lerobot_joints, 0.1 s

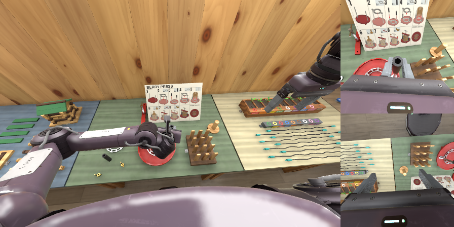R joints 11 136 -8 115 -73 42 113, 352 -441 473, 0 0 -100, 0 100 0, 110. L joints 60 26 -90 119 -46 -76 -53, 442 -49 251, 74 -22 -64, -29 -96 1, 22. Torso joints 892. Base. Camera 130 -10 777, 61 -6 -79, -10 -99 0
{"right_j1.pos": 10.8, "right_j2.pos": 135.5, "right_j3.pos": -7.9, "right_j4.pos": 114.6, "right_j5.pos": -73.4, "right_j6.pos": 42.4, "right_j7.pos": 113.3, "right_grip.pos": 100, "left_j1.pos": 59.7, "left_j2.pos": 25.7, "left_j3.pos": -89.8, "left_j4.pos": 118.8, "left_j5.pos": -45.7, "left_j6.pos": -75.6, "left_j7.pos": -53.5, "left_grip.pos": 20, "t1.pos": 892.5, "forward.pos": 0.0, "left.pos": 0.0, "turn_left.pos": 0.0}

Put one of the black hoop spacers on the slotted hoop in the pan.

{"right_j1.pos": 10.7, "right_j2.pos": 135.5, "right_j3.pos": -7.9, "right_j4.pos": 114.6, "right_j5.pos": -73.3, "right_j6.pos": 42.4, "right_j7.pos": 113.3, "right_grip.pos": 100, "left_j1.pos": 63.3, "left_j2.pos": 25.0, "left_j3.pos": -95.4, "left_j4.pos": 117.5, "left_j5.pos": -41.7, "left_j6.pos": -74.4, "left_j7.pos": -52.4, "left_grip.pos": 0, "t1.pos": 892.5, "forward.pos": -0.1, "left.pos": 0.0, "turn_left.pos": 0.0}
